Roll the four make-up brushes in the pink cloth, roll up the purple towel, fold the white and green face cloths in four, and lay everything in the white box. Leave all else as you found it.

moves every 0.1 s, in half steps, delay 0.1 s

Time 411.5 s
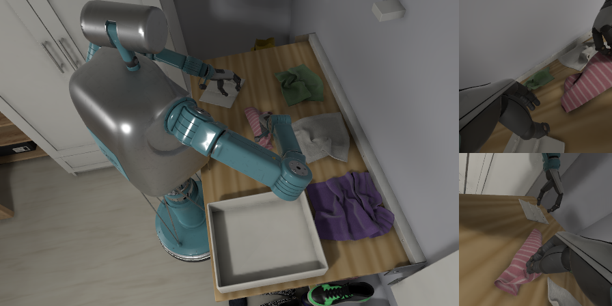C557 R515768443499600503474497597000t515543626i522549625m505550627e525697351 L480759499521598493408518464040t515481624i521426626m504426626e384715531

R518510498500502500500
R518510498
R516512496
R514512497
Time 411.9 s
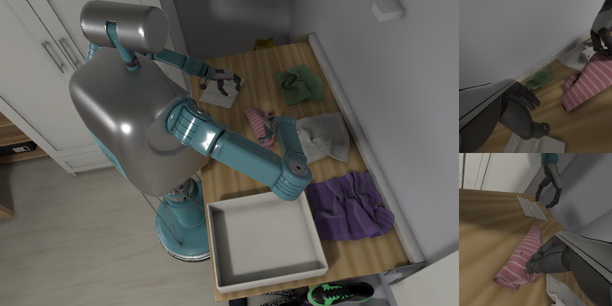C557 R519771442499600503475497597000t515543626i522549625m505550627e525697351 L480759499521598493408518464040t515481624i521426626m504426626e384715531

R514512497500502500500
R514510497
R512512498
R510514499
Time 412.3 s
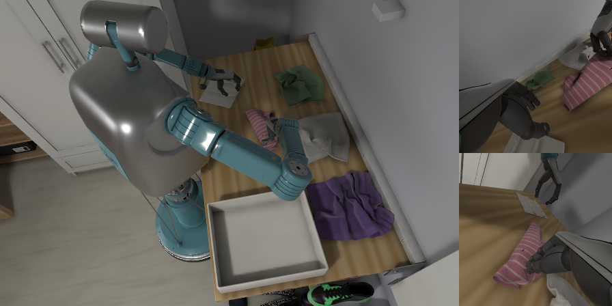C557 R521773442499600503476497597000t515543626i522549625m505550627e525697352 L480759499521598493408518464040t515481624i521426626m504426626e384715531

R510516499
R509516497
R508516497
R508518497
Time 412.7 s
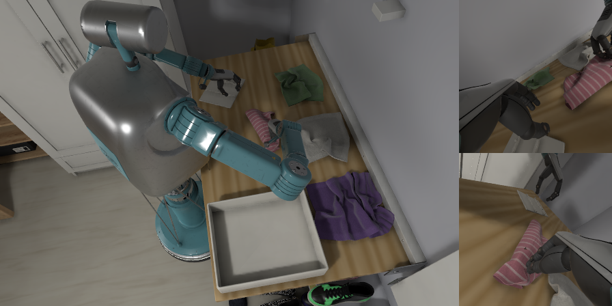C557 R523777441499600503476497597000t515543626i522549625m505550627e525699352 L480759499521598493408518464040t515481624i521426626m504426626e384715531

R506516498
R506512498
hold
hold
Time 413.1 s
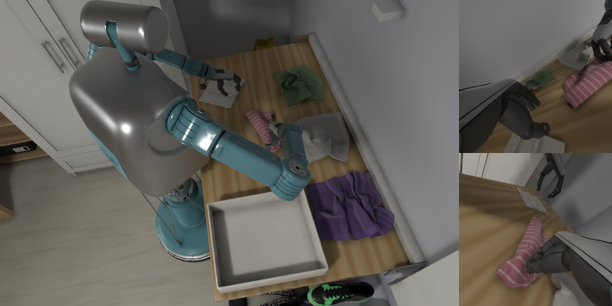C557 R524779441499600503476497597000t515543626i522549625m505550627e525700353 L480759499521598493408518464040t515481624i521426626m504426626e384715531

hold
hold
hold
R504500501
R507498502
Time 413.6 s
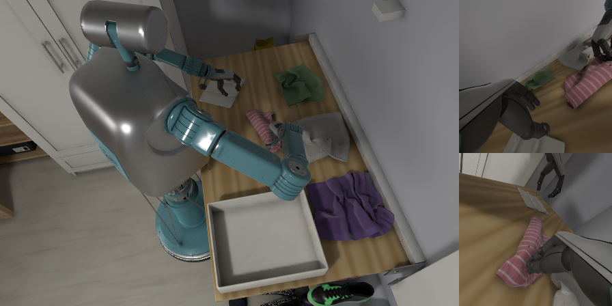C557 R524779441499600503476497597000t515543626i522549625m505550627e525700353 L480759499521598493408518464040t515481624i521426626m504426626e384715531

R511498502
R515498501500502500500
R517498500500504500500
R515500501
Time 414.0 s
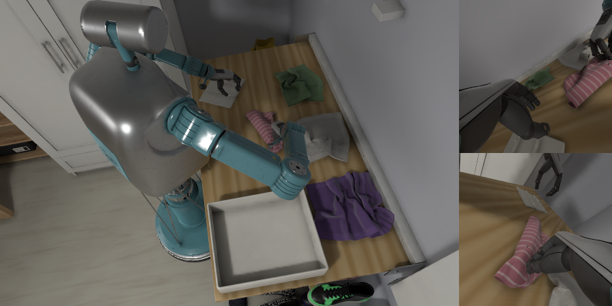C557 R528778441499600503478497597000t515543626i522549625m505550627e525700353 L480759499521598493408518464040t515481624i521426626m504426626e384715531

R515500499500502500500
R515502499500504500500
R515504499
R513506500
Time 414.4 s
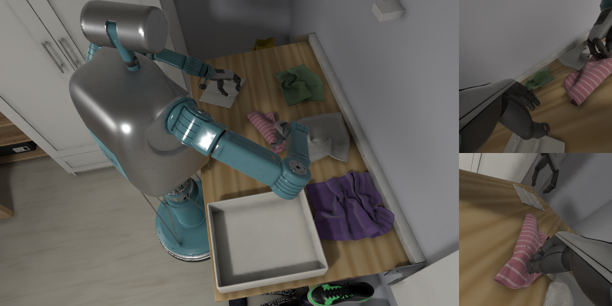C557 R530779441499600503479497598000t515543626i522549625m505550627e525700354 L480759499521598493408518464040t515481624i521426626m504426626e384715531

R512508498500504500500
R512510498
R510510499
R508508499499502498500
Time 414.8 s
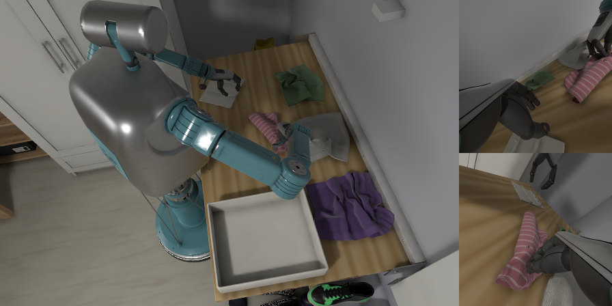C557 R533780441499600503481497598000t515543626i522549625m505550626e525701354 L480759499521598494408518464040t515481624i521426626m504426626e384715531

R504506499
hold
R499504498500500500500
hold
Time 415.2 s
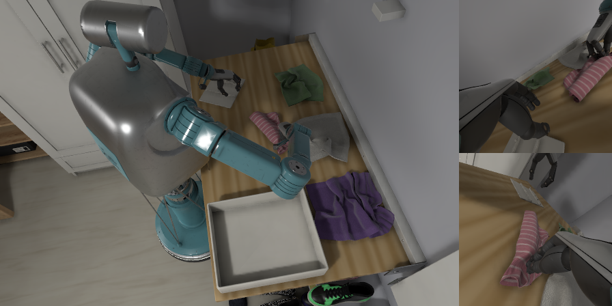C557 R533781441500600503482497598000t515543626i522549625m505550626e525701354 L480759499521598493408518464040t515481624i521426626m504426626e384715531

hold
hold
hold
hold
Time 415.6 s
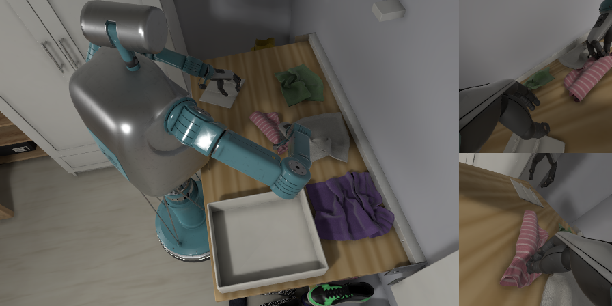C557 R533781441500600503482497598000t515543626i522549625m505550626e525701354 L480759499521598493408518464040t515481624i521426626m504426626e384715531

R500502500t503528488i497484492m500489494
Rt502515494i498494497m499496497
Rt500499499i500504500m499503499
Rt499495499i500506500m498506499
